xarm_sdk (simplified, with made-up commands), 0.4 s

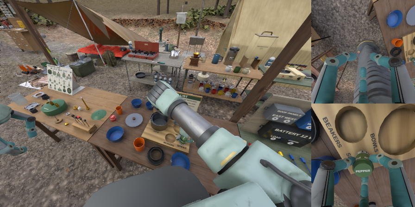R 416 -309 75, 0 0 -100, 11 -99 0, 42, tips 0 -29 144, 27 9 144, -23 19 144. L 352 332 464, 0 0 -100, 86 -50 0, 40, tips 0 28 147, 24 -14 147, -24 -14 147. Base. Head -15 42. Camera 102 -16 757, 72 -19 -67, -26 -97 0
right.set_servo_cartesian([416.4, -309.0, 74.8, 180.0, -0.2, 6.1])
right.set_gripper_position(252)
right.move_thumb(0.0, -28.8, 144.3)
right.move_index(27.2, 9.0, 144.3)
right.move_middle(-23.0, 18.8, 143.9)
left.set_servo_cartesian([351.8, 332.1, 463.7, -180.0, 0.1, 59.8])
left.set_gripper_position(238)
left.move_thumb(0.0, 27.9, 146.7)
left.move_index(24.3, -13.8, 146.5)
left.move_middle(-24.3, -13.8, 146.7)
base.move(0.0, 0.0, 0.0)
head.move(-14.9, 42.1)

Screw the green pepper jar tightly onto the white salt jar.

right.set_servo_cartesian([416.5, -309.1, 73.9, 180.0, 0.1, 5.4])
right.set_gripper_position(163)
right.move_thumb(0.0, -15.8, 139.4)
right.move_index(9.2, 1.6, 136.8)
right.move_middle(-7.0, 7.3, 136.5)
left.set_servo_cartesian([353.8, 330.7, 463.5, -179.8, 0.0, 59.8])
left.set_gripper_position(242)
left.move_thumb(0.0, 27.5, 146.7)
left.move_index(24.3, -14.3, 147.1)
left.move_middle(-24.5, -14.0, 147.1)
base.move(0.0, -0.2, 0.0)
